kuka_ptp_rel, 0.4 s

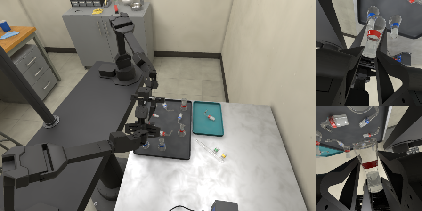R joints 48 30 90 73 39 -98, 352 46 130, -7 83 -55, -100 -8 0, 34. L joints 46 14 98 41 42 -64, 352 39 174, 4 -67 -74, 100 8 -2, 22. Camera 566 -437 819, -21 64 -74, 97 25 -5

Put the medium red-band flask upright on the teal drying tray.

R: PTP_REL {A1 0.00, A2 0.01, A3 0.00, A4 0.25, A5 0.00, A6 -0.28}
R: GRIP(62.2)
L: PTP_REL {A1 0.01, A2 0.03, A3 -0.05, A4 -0.09, A5 0.00, A6 0.04}
L: GRIP(16.8)
